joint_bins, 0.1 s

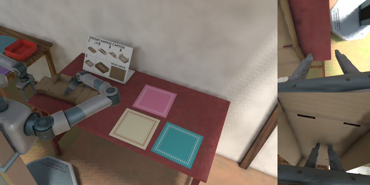R joints 91 38 -99 107 -73 46 -30, 578 -11 820, 0 64 -76, -100 -1 0, 28. L joints 112 44 -105 140 100 -78 2, 396 180 857, 0 0 -100, -100 2 0, 76. Torso joints 546. Base. Camera -519 -985 2158, 67 23 -70, 34 -94 2

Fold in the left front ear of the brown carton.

128 128 128 128 128 128 128 56 127 130 126 121 127 128 120 152 128 128 128 128
